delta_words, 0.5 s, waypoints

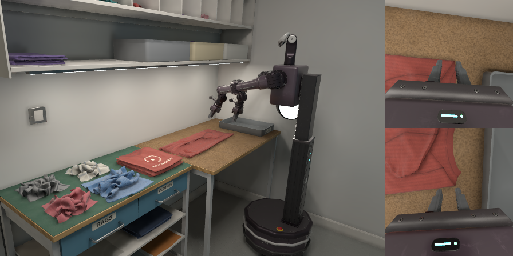R 367 582 2290, -21 97 15, 57 0 82, 29. L 177 583 2407, -41 87 28, 57 0 82, 30. Base. Camera 1517, 1 28 96, 100 -3 0

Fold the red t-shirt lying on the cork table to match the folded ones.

R left 1 down 51 away 1 L down 51 tipaway 0 open 1 B500500500
